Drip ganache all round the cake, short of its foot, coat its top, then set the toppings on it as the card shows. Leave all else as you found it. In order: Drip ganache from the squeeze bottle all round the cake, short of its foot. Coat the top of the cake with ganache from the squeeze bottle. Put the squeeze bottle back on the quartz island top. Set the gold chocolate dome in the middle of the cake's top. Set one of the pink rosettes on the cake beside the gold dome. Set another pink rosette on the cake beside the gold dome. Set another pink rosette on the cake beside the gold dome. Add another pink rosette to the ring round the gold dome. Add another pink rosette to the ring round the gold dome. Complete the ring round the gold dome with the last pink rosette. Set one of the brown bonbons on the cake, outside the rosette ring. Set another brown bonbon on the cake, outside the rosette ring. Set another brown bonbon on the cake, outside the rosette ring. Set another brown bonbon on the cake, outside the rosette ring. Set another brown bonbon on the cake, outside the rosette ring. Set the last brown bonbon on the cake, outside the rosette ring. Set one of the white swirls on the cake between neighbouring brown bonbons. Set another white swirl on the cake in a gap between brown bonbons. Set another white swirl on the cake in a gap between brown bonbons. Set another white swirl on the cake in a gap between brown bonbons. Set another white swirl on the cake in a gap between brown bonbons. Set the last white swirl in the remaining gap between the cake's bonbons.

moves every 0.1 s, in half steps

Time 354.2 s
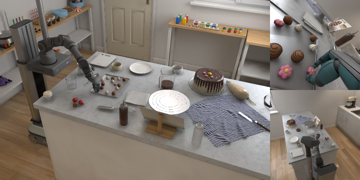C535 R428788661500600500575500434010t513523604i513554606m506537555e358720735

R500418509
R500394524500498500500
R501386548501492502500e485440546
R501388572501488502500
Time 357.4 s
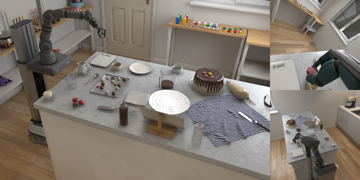C535 R430731784500600500599500517010t513523604i513554606m506537555e326683772

hold
hold
R500498496
hold
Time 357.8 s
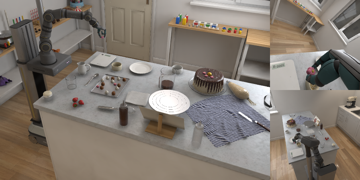C535 R430731784500600500599500517010t513523604i513554606m506537555e326683772

hold
hold
hold
B499503498
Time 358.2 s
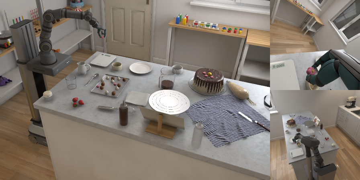C535 R430731784500600500599500517010t513523604i513554606m506537555e326683772

B497509494
R500500500 B496515489
B494522485
B492528481
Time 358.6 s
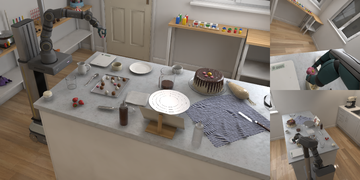C535 R431731785500600500599500514010t513523604i513554606m506537555e327683777

B490534476
B489539472
B488544469
B487549465
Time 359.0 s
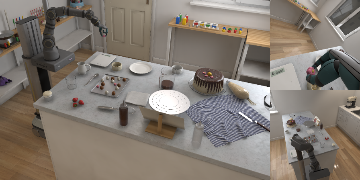C535 R433731791500600500600500506010t513523604i513554606m506537555e329683791

B485554462
B484558459
B484562457
B484565454
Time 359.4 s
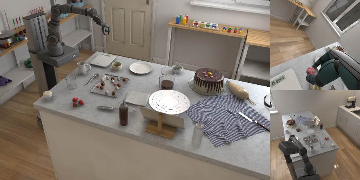C535 R438731799500600500600500494010t513523604i513554606m506537555e335683811

B483568452
B482570451
B481571450
B481572449
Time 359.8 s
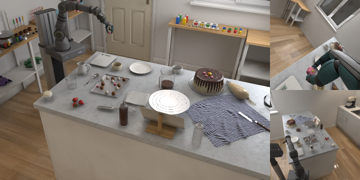C535 R445731809500600500598500480010t513523604i513554606m506537555e344683835

B482573449
B482573449
B482571450
B482570451
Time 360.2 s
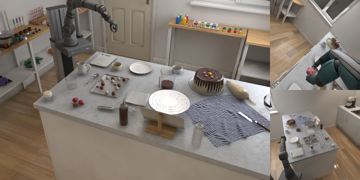C535 R454731817500600500594500466010t513523604i513554606m506537555e358683858

B482568452
B483566454
B484562456
B484559459
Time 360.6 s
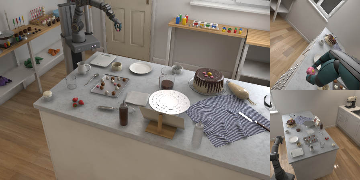C535 R463731823500600500588500453010t513523604i513554606m506537555e374683877

B485555461
B486550464
B488545468
B489540472
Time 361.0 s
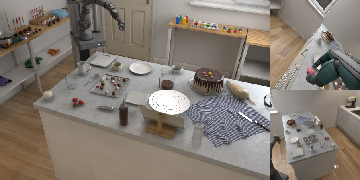C535 R470731827500600500583500444010t513523604i513554606m506537555e388683891

B491534476
B492528480
B493523484
B495517488
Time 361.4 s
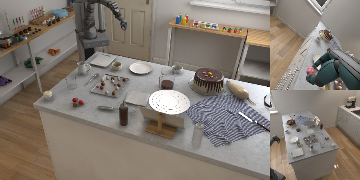C535 R475731829500600500579500439010t513523604i513554606m506537555e396683898

B497510493
hold
hold
hold
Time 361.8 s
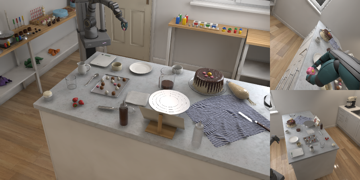C535 R476731829500600500578500438010t513523604i513554606m506537555e398683899

hold
hold
B500501500
B501504498
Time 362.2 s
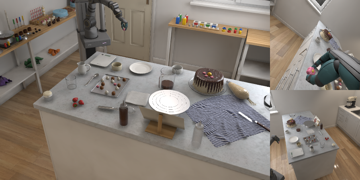C535 R476731829500600500578500438010t513523604i513554606m506537555e398683899

B503509497
B505513495
R501500497 B507517493
B508521492
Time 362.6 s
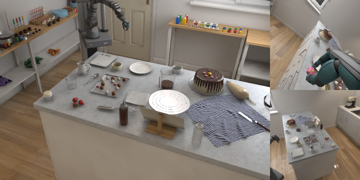C535 R480731828500600500577500437010t513523604i513554606m506537555e403683899

Rt501507499m500500499 B509526490
B511530489
B513533487
B514536486
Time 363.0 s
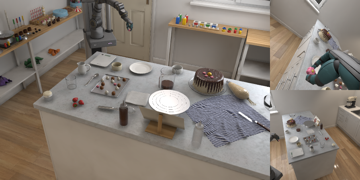C535 R490731824500600500575500434010t513522604i513554606m506537554e415683897

B515540484
B516544483
B518548482
B519551481
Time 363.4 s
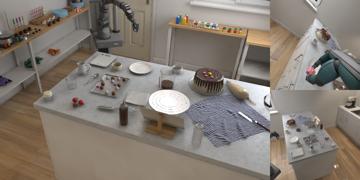C535 R504731819500600500572500431010t513523604i513554606m506537554e434683895

B521554479
B522556478
B523559477
B523561476
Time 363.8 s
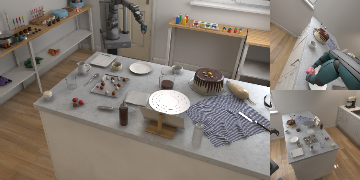C535 R522731810500600500567500426010t513523604i513554606m506537554e457683891

B524563475
B525565475
B526567474
B527569473
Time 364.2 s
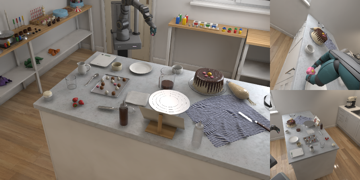C535 R543731798500600500562500421010t513523604i513554606m506537554e484683884

B527570473
B527571473
B528571472
B528572472
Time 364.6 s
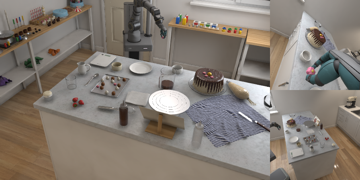C535 R565731784500600500555500416010t513523604i513554606m506537554e512683874

B528572472
B528572472
B528572472
B528572473
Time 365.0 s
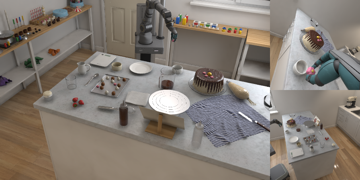C535 R585731767500600500548500412010t513523604i513554606m506537554e541683862

B527571473
B527569473
B526568473
B526566474
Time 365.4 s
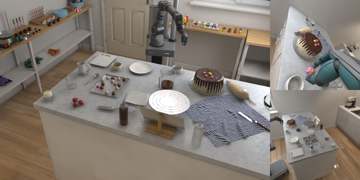C535 R604731750500600500541500409010t513523604i513554606m506537554e567683847

B525565475
B524563476
B523561476
B523558477
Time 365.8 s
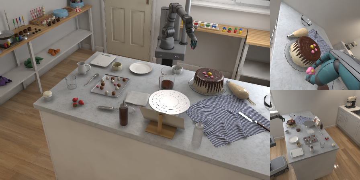C535 R620731733500600500534500406010t513523604i513554606m506537554e590683833

B522556479
B520553480
B519550481
B518546482
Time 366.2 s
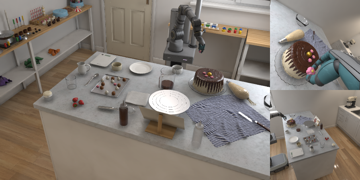C535 R632731717500600500528500404010t513523604i513554606m506537554e608683819

B516543483
B515540484
B513536486
B512532488
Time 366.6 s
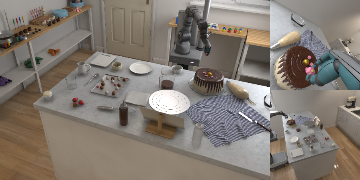C535 R640731705500600500524500403010t513523604i513554606m506537554e621683808

B510528489
B509524490
B508520492
Rt499507499 B506516494
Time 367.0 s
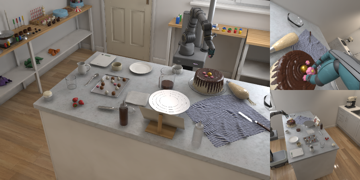C535 R645731698500600500521500402010t513523604i513554606m506537554e629683801

B504512496
B503508497
hold
hold
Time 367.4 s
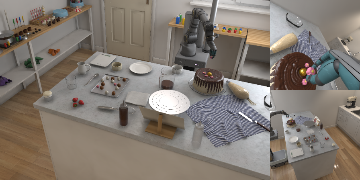C535 R647731695500600500520500402011t512522605i513554606m506537554e632683798

hold
hold
hold
hold
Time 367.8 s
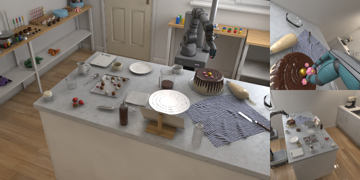C535 R647731695500600500520500402011t512522605i513554606m506537554e632683798

hold
R506508484
R517518464t501507498
R528536439
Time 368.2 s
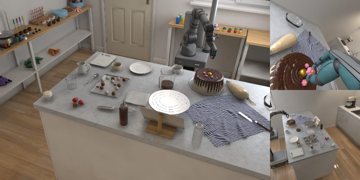C535 R647732693500600500520500402010t512522605i513554606m506537554e633684796

R536554423
R538576422
R534596430
R524606450
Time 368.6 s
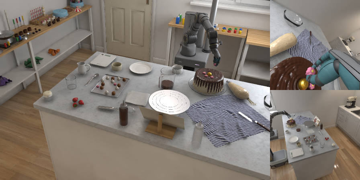C535 R653742682500600500520501402010t512523604i513554606m506537554e637689785

R513608470
R503592488499502498500
R500570496
R498542501
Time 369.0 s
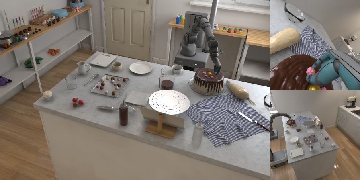C535 R655758678500600500519500402010t512523604i513554606m506537554e638693779

R498520501
hold
hold
hold
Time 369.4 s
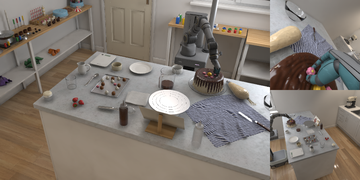C535 R655760678500600500519500402010t512523604i513554606m506537554e638693779

hold
R498500501t501503499i501496499
R498502501t501500500i500499500
Rt500499500i500501500
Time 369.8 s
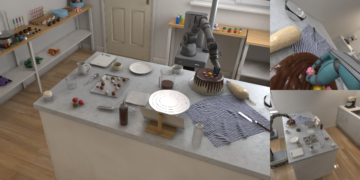C535 R655760678500600500519500402011t513522604i513554606m506537554e638693779

R497498499t500499500i500502500
R497484499t500498500i500503500
R496468500t500497500i500503500
R485442505t500497500i500505500m500500501
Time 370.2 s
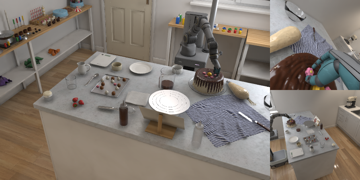C535 R655759678500600500519500402015t513520605i513557606m506537554e638693779

R469424509t500499500i500503500m500499504
R435420520500506500500m500499506
R404428530500512500500m500500506
R377440537500520500500m500500504
